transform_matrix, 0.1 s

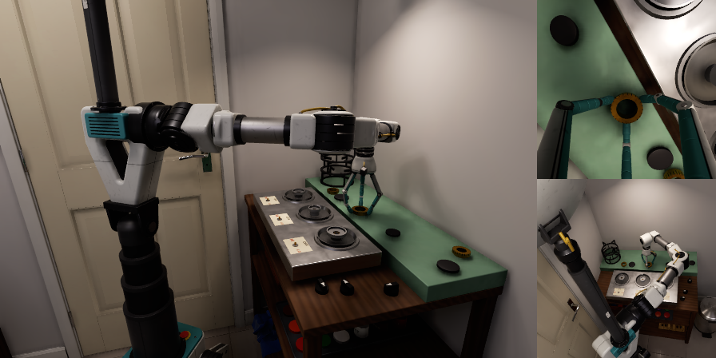R 416 -656 870, 0 1 -100, 46 89 0, 54, tips 0 -33 199, 30 17 200, -29 17 199. Base. Camera -637 -699 1335, 89 34 -32, 34 -94 -3
matrix: -0.888 0.461 -0.001 0.416 0.461 0.888 0.005 -0.656 0.003 0.004 -1.000 0.870; gripper: 0.054; thumb: 0.000 -0.033 0.199; index: 0.030 0.017 0.200; middle: -0.029 0.017 0.199
base: 0.000 0.000 0.000

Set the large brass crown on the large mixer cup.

matrix: -0.887 0.461 0.001 0.410 0.461 0.887 0.004 -0.654 0.001 0.004 -1.000 0.905; gripper: 0.040; thumb: 0.000 -0.021 0.197; index: 0.014 0.008 0.196; middle: -0.014 0.008 0.196
